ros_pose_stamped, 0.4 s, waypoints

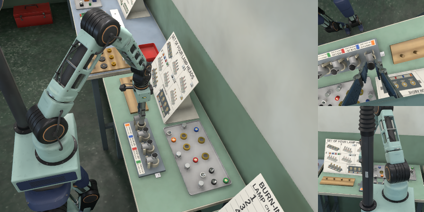R 398 233 111, 0 0 -100, -4 100 0, 25. Base. Camera 203 -697 1182, 20 65 -73, 97 -25 4
pose: {position: {x: 0.3979, y: 0.2326, z: 0.1111}, orientation: {x: 0.021, y: -1.000, z: 0.002, w: 0.002}}
gripper: {position: 0.0246}
base: {forward: 0.0000, left: 0.0000, turn_left: 0.000}

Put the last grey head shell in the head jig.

pose: {position: {x: 0.3978, y: 0.2324, z: 0.1088}, orientation: {x: 0.020, y: -1.000, z: 0.004, w: 0.002}}
gripper: {position: 0.0166}
